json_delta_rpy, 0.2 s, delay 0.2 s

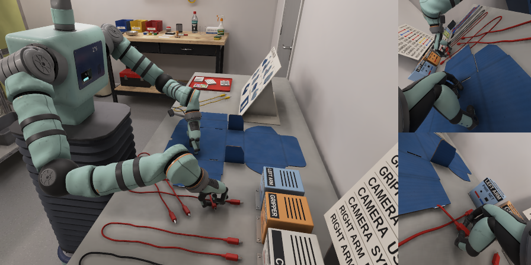R 567 -329 7, 0 0 -100, 93 36 1, 2, tips 15 28 91, 16 47 92, 5 38 53. L 468 -59 1, 0 -1 -100, -39 92 -1, 25, tips 13 -14 91, 13 -66 92, 5 -36 63. Base. Camera 584 -822 532, -11 86 -50, 99 13 1

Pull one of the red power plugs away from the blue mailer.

{"right": {"position": {"x": 0.2, "y": -3.3, "z": 0.7}, "grip": 0.00}, "left": {"grip": 0.39}}
